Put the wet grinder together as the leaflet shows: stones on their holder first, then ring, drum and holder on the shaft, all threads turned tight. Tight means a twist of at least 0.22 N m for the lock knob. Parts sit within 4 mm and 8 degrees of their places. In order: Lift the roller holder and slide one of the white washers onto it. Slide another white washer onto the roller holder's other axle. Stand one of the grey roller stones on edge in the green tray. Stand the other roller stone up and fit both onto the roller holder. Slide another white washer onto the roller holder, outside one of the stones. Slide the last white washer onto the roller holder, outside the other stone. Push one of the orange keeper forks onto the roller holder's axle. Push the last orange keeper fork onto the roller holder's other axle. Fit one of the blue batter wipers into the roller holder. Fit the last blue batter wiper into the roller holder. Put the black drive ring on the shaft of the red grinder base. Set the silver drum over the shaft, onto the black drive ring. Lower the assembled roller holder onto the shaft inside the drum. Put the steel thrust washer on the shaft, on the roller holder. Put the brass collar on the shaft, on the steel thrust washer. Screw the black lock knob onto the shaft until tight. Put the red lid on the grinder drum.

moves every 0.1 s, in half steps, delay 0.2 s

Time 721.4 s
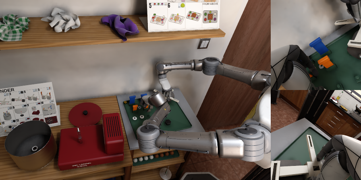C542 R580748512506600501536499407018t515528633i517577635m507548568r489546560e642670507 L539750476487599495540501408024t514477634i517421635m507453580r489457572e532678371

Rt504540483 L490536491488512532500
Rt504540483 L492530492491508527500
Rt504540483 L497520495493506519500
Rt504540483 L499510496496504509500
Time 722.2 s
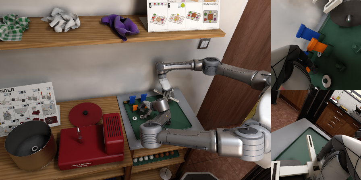C542 R580748512506600501536499407018t515528633i517577635m507548568r489546560e642670507 L535759473460591487530500405025t514478634i517421636m507453580r489457571e535682376

Rt504540483 L504502499
Rt504540483 L504508499
Rt504540483 L506516500500500502500
Rt504540483 L506522500t500498500i499501500
Rt504540483 L506522500t501495500i500504500
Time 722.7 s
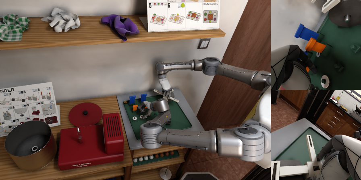C542 R580748512506600501536499407018t515528633i517577635m507548568r489546560e642670507 L535761474460591487530500405025t514478634i517421636m507453580r489457571e536683377

Rt504540483 L505516497t501494500i500505500
Rt504540483 Lt501495500i500506500
Rt504540483 L502500499t501495500i500505500
Rt504540483 Lt501496500i500506500
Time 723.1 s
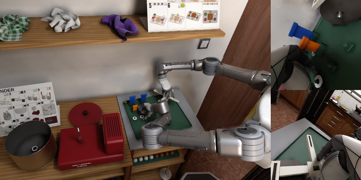C542 R580748512506600501536499407018t515528633i517577635m507548568r489546560e642670507 L536765473460591487530500405016t515472634i516426636m507453580r489457571e538686377

Rt504540483 Lt501496500i500506500
Rt504540483 Lt500499499i500503499
Rt504540483 Lt501494498i501506498m500500498r500500498
Rt504540483 Lt501489497i501510497m500500496r500500497
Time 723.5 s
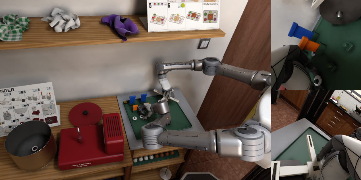C542 R580748512506600501536499407018t515528633i517577635m507548568r489546560e642670507 L536765474460591487530500405013t515470635i516429636m507453580r489457571e538686377

Rt504540483 Lt501487497i501510497r500500497
Rt504540483 Lt501488497i501511497m500500497r500500497
Rt504540483 Lt501488497i502511497m500500497r500500497
Rt504540483 Lt501487497i502512497m500500497r500500497
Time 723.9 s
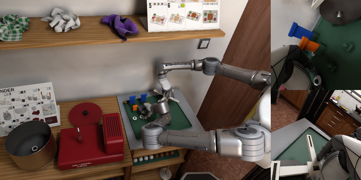C542 R580748512506600501536499407018t515528633i517577635m507548568r489546560e642670507 L536765474460591487530500405011t515469634i516430635m507452576r489457567e538686377

Rt504540483 Lt501487497m500500497r500500497
Rt504540483 Lt501487497m500500497r500499497
Rt504540483 Lt501486496i502513496m500500497r500499497
Rt504540483 L502494500t501487496m500500497r500499497e500494508
